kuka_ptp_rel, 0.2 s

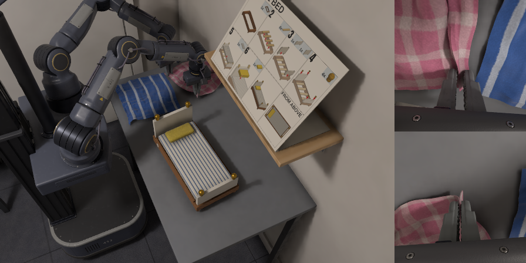R joints -41 77 -53 58 36 67 93, 595 -7 807, 0 0 -100, -100 0 0, 3. L joints 28 63 49 87 -71 70 -35, 535 183 774, 0 0 -100, -98 -18 0, 8. Torso joints 459. Base. Camera 138 -1022 2019, 25 54 -81, 91 -40 1

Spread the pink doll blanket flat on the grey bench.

R: GRIP(3.7)
L: PTP_REL {A1 -0.13, A2 0.15, A3 0.03, A4 -0.30, A5 0.24, A6 0.15, A7 -0.15}
L: GRIP(0.0)
